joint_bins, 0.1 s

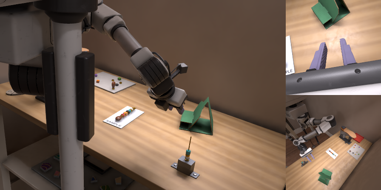R joints -10 108 96 144 125 90 -116, 525 -312 144, 64 -26 -72, -37 -93 0, 29. Torso joints 624. Base. Camera -351 -400 572, 89 20 -41, 26 -96 9

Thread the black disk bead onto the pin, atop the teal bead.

115 127 130 126 132 121 135 68 128 128 128 128
